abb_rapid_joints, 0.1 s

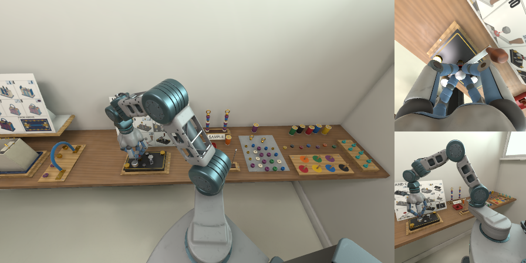R joints 45 -61 26 98 0 56 146, 565 -5 104, 0 0 -100, -64 -77 0, 17, tips 0 -18 157, 18 0 156, 0 18 157, -18 0 157. Torso joints 568. Base. Head -43 45. Camera 0 107 742, 52 -48 -71, -68 -73 0
MoveAbsJ [45.2,-61.3,26.3,98.4,-0.1,55.5,145.7], vmax, fine, tool0;
g_MoveTo 17.2;
Set_thumb [0.0,-17.9,156.6];
Set_index [18.3,0.0,156.5];
Set_middle [0.0,18.3,157.3];
Set_ring [-18.0,0.0,156.9];
Set_torso [567.6];
Set_base [0.0,0.0,0.0];
Set_head [-43.1,45.0];

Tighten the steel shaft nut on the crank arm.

MoveAbsJ [45.2,-61.4,26.0,98.3,-0.1,55.7,145.6], vmax, fine, tool0;
g_MoveTo 7.2;
Set_thumb [0.0,-18.9,156.6];
Set_index [19.3,0.0,156.5];
Set_middle [0.0,17.3,157.3];
Set_ring [-17.0,0.0,156.9];
